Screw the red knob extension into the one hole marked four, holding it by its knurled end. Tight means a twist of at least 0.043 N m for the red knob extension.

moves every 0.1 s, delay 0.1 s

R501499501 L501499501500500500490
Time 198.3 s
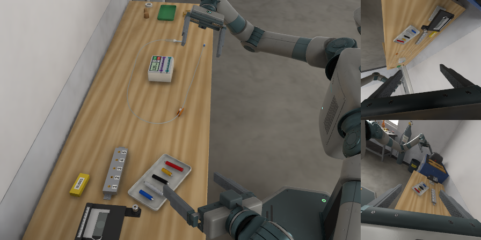C542 R522672537484539409406467502128e589706617 L508669382451536580413481455128e593712326

L501501504500499500500
L501505509500498499484
L500512518500496499500
L499518526500495498489
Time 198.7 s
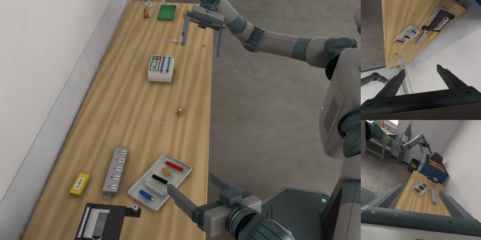C542 R522672537484539409406467502128e589706617 L508671384450536579413481454107e594713327

L499526536500493497500
L498532544501491496490
L497538551501489495500
L497541554501489495489
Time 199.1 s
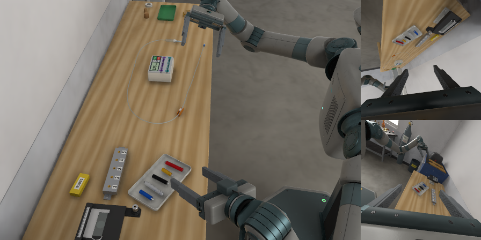C542 R522672537484539409406467502128e589706617 L507681397445538574417485446086e595719329

L497542556501489495500e497520512
L497542557501488495490e490521516
L497543558501488495500e483522521
L497542558501488495489e476525527
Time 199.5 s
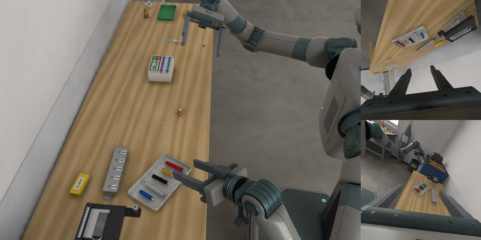C542 R522672537484539409406467502128e589706617 L505696417437542566425491434065e595726332

L496543557501488495500e470532537
L496542557500488495490e465537548
L496542557500488495500
L497542557500488495500
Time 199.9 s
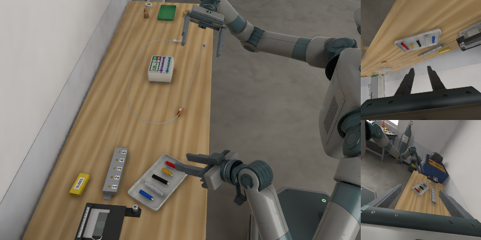C542 R522672537484539409406467502128e589706617 L504712437431545556435495424044e586737344

L497542554501489495500
L496542549501490496500
L496541537500492497500
R502499499 L496539523500495498500
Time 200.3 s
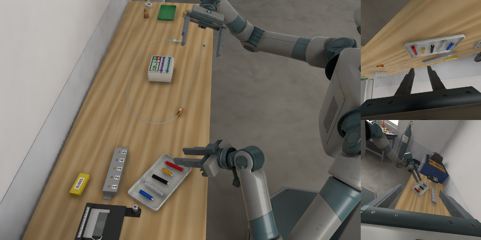C542 R522672537484539409406467502128e589706617 L502727456426549547446500416044e578752367

L496534510
L497526503
L498516501
hold
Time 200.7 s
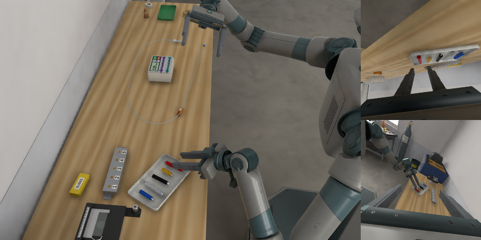C542 R522672537484539409406467502128e589706618 L500739460426550545449500414044e582759374

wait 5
L501498499
hold
L501498499
L501498499
hold
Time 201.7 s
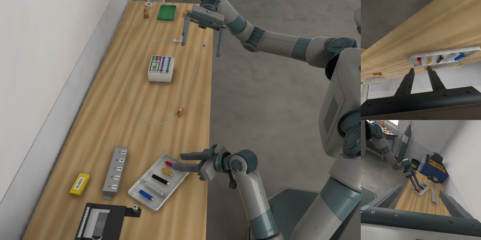C542 R522672537484539409406467502128e589706617 L500740460426550545449500414044e584760374

hold
L501503500500500500482
L501508500
L502514500
L502517499
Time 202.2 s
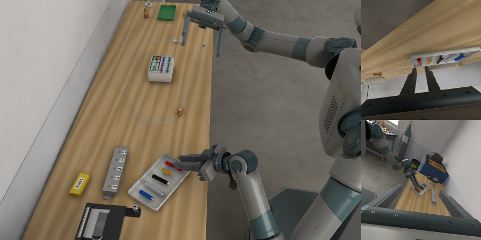C542 R522672537484539409406467502128e589706617 L500741460426550545449500414026e584761374

L502516499500501500500
L501512499
L500507500
hold
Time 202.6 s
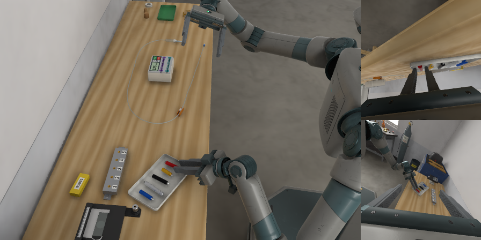C542 R522672537484539409406467502128e589706617 L501746460426550545448500415026e589762372

L501500500
hold
L501499499500500500474
hold
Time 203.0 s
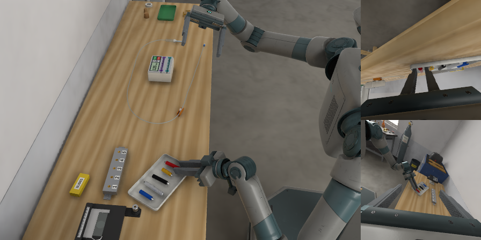C542 R522672537484539409406467502128e589706617 L501747460426550545448500415026e589763372

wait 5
L501499500
hold
hold
L501492500
L501483500
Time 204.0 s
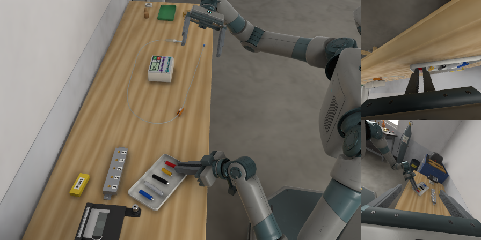C542 R522672537484539409406467502128e589706617 L501747460426550545448500415013e589763372

L500473501502498499500
L498469502504495497500
L494474504509488492500
L490482507513482487500
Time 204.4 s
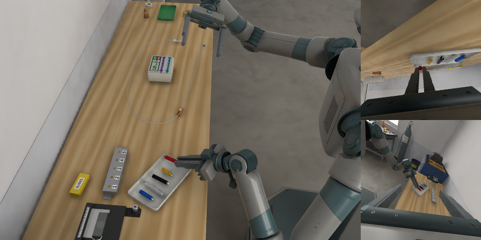C542 R522672537484539409406467502128e589706617 L500739460426551544451504413013e584761375

L487489509517477484500
R501499500 L485492510518475483500e471499553
L483493510519474482500e466487537
L482492509519474482500e460476521
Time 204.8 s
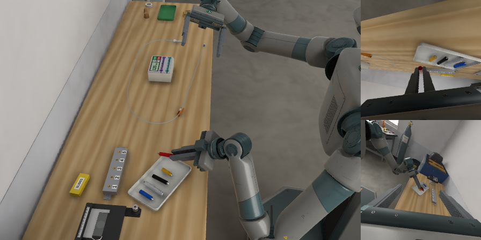C542 R522672537484539409406467502128e589706617 L495735464426557535479529407013e574762393

L481492509519474482500e459469513
L480491508519474482500e460466510
L479491508519474482500e462464508
L478490507520474482500e464463506
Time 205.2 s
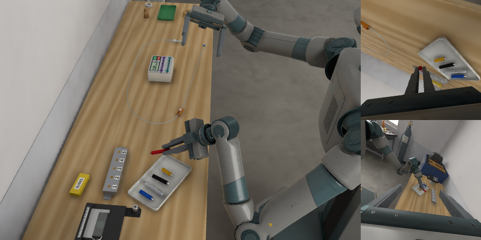C542 R522672537484539409406467502128e589706618 L488732467430567525518551416013e560753399

L477490506520474482500e467462504
L476490504520474482500e469461502
L475490503519474482500e472461500
L474490502519474482500e474461498
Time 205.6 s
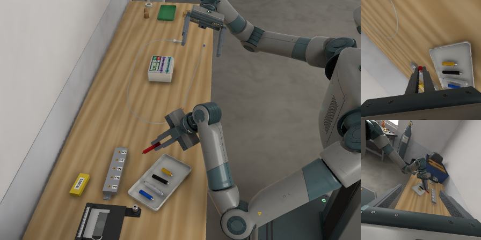C542 R522672537484539409406467502128e589706618 L479729470439576521554560441013e548739402

L473490501520474483500e477460496
L472490500520474483500e480461494
L472491499520474483500e482460492
L472491498520475483500e485466498
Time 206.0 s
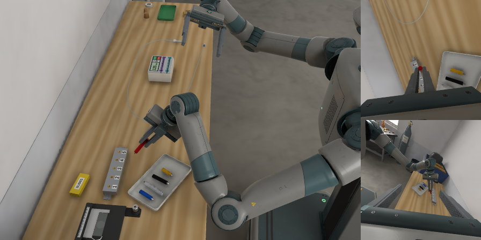C542 R522672537484539409406467502128e589706618 L469727470450584522581554476013e539725401

L471492496520474483500e488476507
L471493496520474483500
L471494495520474483500
L472495494519474483500
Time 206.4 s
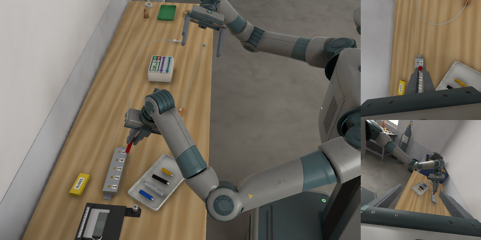C542 R522672537484539409406467502128e589706618 L459724469462588528592535515013e535715402

L472495492519474483500
L474498493518476484500
L479504493514480487500
L486511495510486491500
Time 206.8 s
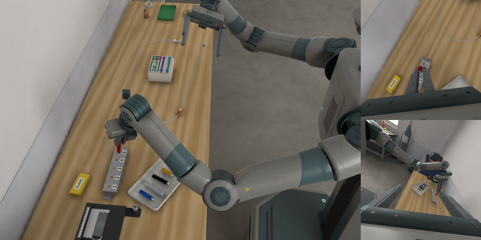C542 R522672537484539409406467502128e589706618 L450723468470588537588511545013e532711408

L493515497505492496500
L497515498
L500511499501499500500
L501507499
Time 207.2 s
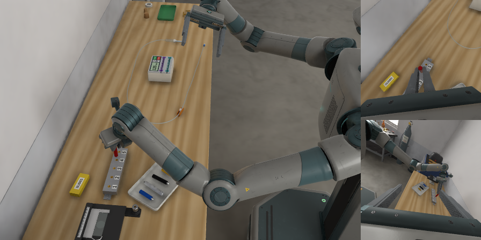C542 R522672537484539409406467502128e589706618 L445729467472587541582500557013e532712409

hold
hold
L501499499
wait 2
L501500499
L501501498499500500500
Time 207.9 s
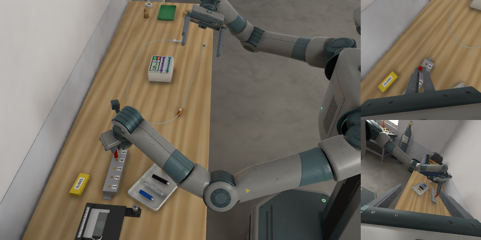C542 R522672537484539409406467502128e589706618 L445730466472587541582499557013e533713409

L501502498
L501502498
L501502499
L501502499
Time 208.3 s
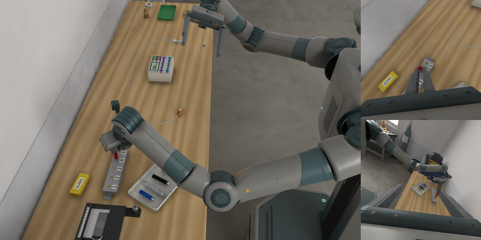C542 R522672537484539409406467502128e589706618 L445731466472587541582500557013e533713409

L501502500
L501502499
L501501500500500501500
hold
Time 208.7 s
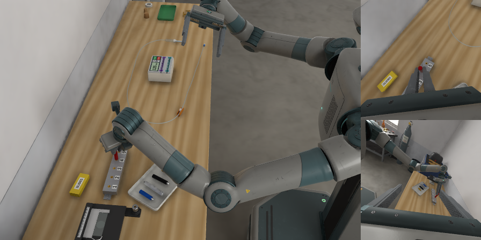C542 R522672537484539409406467502128e589706618 L446732466472587541582500557013e533714409

hold
hold
L500500499500507500500
L500500499500514500500
L500500499500520500500
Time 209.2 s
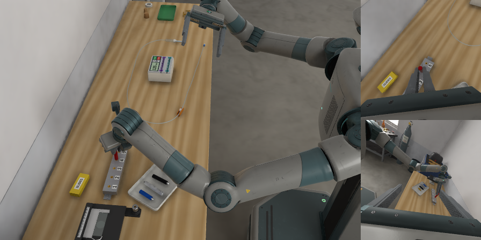C542 R522672537484539409406467502128e589706618 L445732466474587542585500553013e533713409

L500500499500521501500
L500500499500521501500
L500500499500520501500
L500501499499520501500
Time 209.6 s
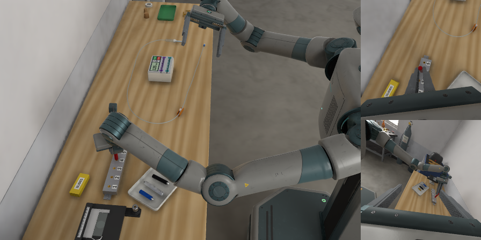C542 R522672537484539409406467502128e589706618 L445732466486587548596500529013e531707410

L500501499499520500515
L500501499499514500500
hold
hold
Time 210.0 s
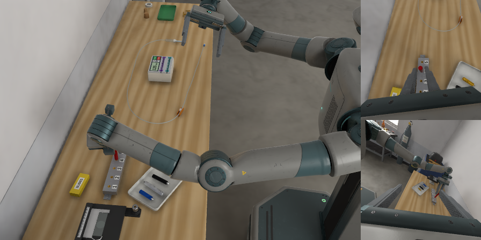C542 R522672537484539409406467502128e589706618 L445733466497587549600499508028e528697414

L502497499
L502498499497500501500
L501498500492500501500
L501497501487499501500
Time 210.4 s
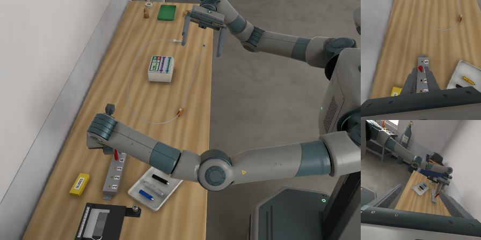C542 R522672537484539409406467502128e589706618 L445733466496588547600500508028e528696415

L502496502483499501500
L502495501481499501500
L501495500480499501500
L501495500480499501500
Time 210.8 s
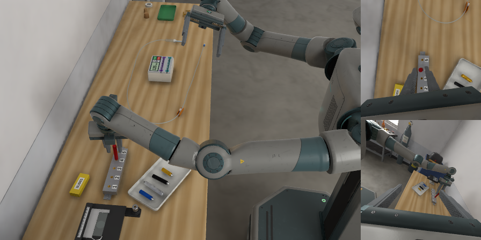C542 R522672537484539409406467502128e589706618 L445732467495595532600503508028e527691420

L502496500480499501500
L502496500483500501500
L502496500487500501500
hold
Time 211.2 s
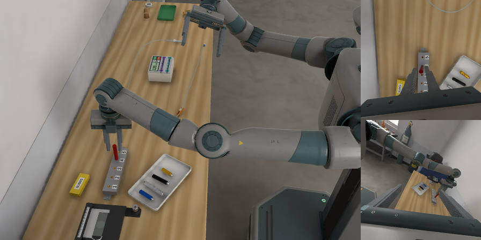C542 R522672537484539409406467502128e589706618 L444731467494600507599506508028e527682431

hold
L502500498499500500500
hold
hold
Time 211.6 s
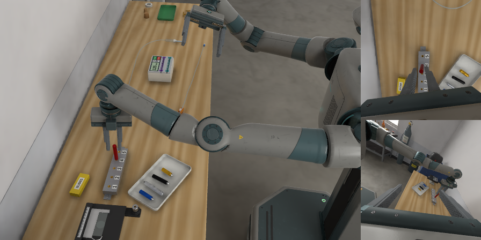C542 R522672537484539409406467502128e589706618 L444730467493600502599506508028e527680434

hold
hold
hold
L504499498
L505499497
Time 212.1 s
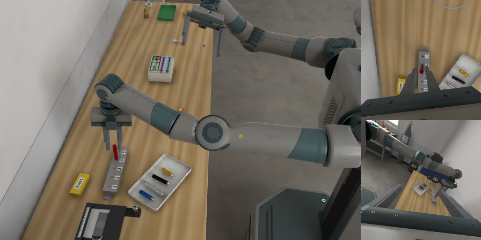C542 R522672537484539409406467502128e589706618 L444730467493600502599507508028e527679435

hold
hold
hold
L502499499501484500494
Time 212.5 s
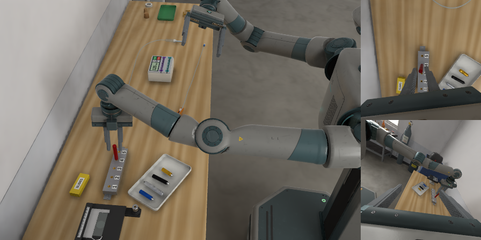C542 R522672537484539409406467502128e589706618 L445730467493600502599507508028e527681433

L502499499502467499500
L503499499504451499500
L503499499504447499500
L504500499503458499500
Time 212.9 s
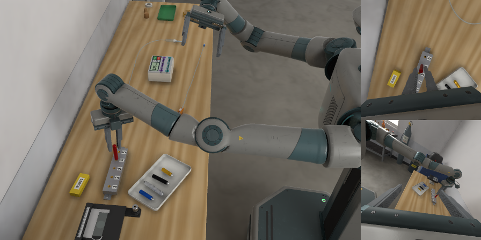C542 R522672537484539409406467502128e589706618 L445730467493600502588505547022e527680434

L503499499502474500488
hold
L502499499500500500500
L502499499498523500500
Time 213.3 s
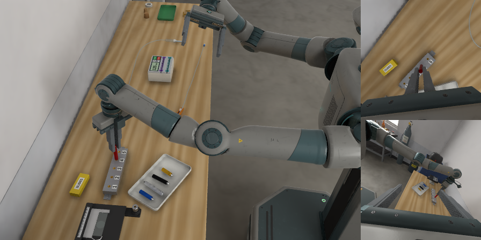C542 R522672537484539409406467502128e589706618 L445730467493600502569503572013e527682433

L502499499497547501500
L502499499496564502500
L502499499495570502500
L503499499495571502500
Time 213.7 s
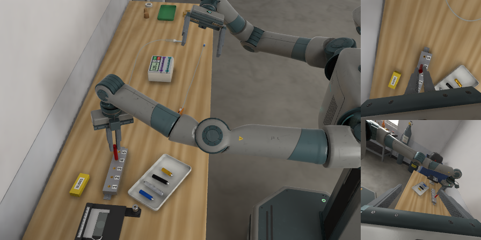C542 R522672537484539409406467502128e589706618 L445730467494600502597506524013e527681433

L503499499495571502500
L503499499496571502500
L504499499496571501500
L504499499496571501500
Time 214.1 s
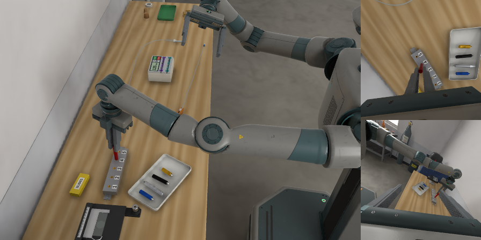C542 R522672537484539409406467502128e589706618 L445730467493600502580507441013e527679432

L504499499495571501500
L504499499495571501500
L504499499495571501500
L504499498496571501500
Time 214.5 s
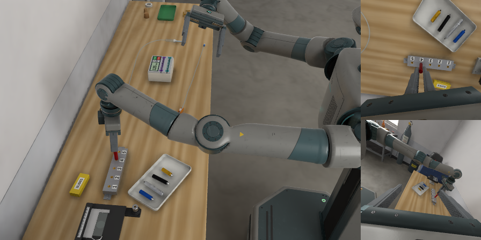C542 R522672537484539409406467502128e590706618 L445730467493600501507502400013e527678432

L504499498496571501500
L504499498495571501500
L504499497495570501500
L504499497494570501500e501499506
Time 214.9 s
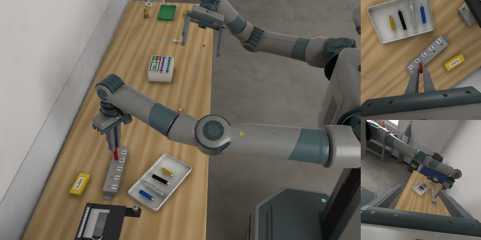C542 R522672537484539409406467502128e589706618 L445730467493600502428497431013e527677430

L504499497494571501500e501501506
L504499497494571502500
L503499497495571502500
L503499497495569501500
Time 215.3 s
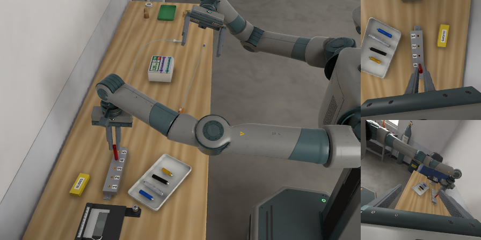C542 R522672537484539409406467502128e590706618 L445730467493600502401493510014e527677430

L503499497495568501500
L503499497495568501500
L503499497495568502500
L503499497495568502500
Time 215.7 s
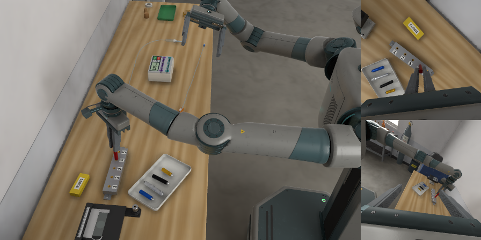C542 R522672537484539409406467502128e590706618 L445730467494600502442495581013e527676430

L503499497496567502500
L503499498497551501500
L503499498498528500500
hold
